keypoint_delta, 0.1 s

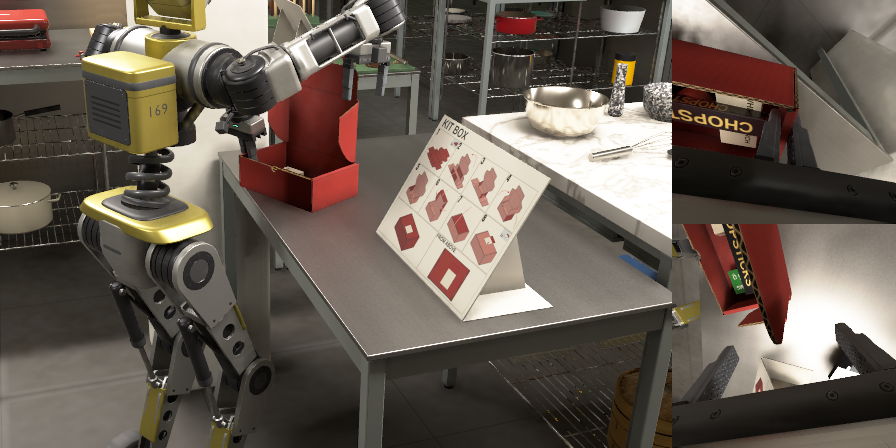R 77 520 2013, -7 100 -7, 67 10 73, 110. L -200 718 2089, 15 97 17, -74 0 67, 9. Base. Camera 1583, 1 39 92, 100 -2 0

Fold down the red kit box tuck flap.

R464505539500500500500499501 L500505501506500492492500504 B500500500
